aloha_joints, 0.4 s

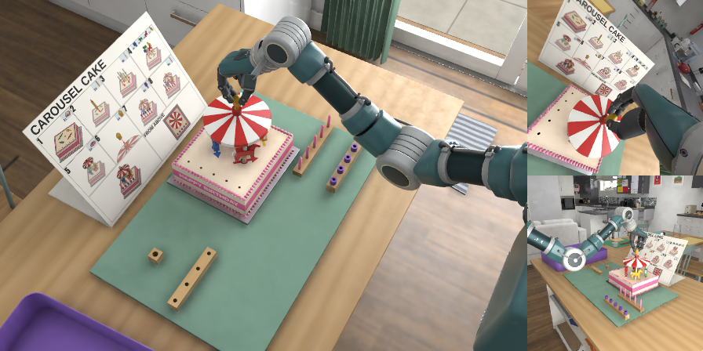R joints 47 12 -4 78 13 -87 1, 700 -222 243, 1 0 -100, 100 0 1, 9, tips 16 34 124, 24 57 125, 6 60 124, -10 43 56, -22 41 51. Torso joints 785. Base. Camera 225 450 1143, 29 -48 -82, -86 -52 0
[0.818, 0.214, -0.061, 1.367, 0.223, -1.520, 0.016, 0.10, 0.016, 0.034, 0.124, 0.024, 0.057, 0.125, 0.006, 0.060, 0.124, -0.010, 0.043, 0.056, -0.022, 0.041, 0.051, 0.785, 0.000, 0.000, 0.000]

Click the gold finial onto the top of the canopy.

[0.797, 0.214, -0.045, 1.380, 0.238, -1.493, 0.015, 0.00, 0.019, 0.061, 0.113, 0.021, 0.044, 0.120, 0.005, 0.045, 0.117, -0.010, 0.043, 0.056, -0.021, 0.041, 0.051, 0.785, 0.000, 0.000, 0.000]
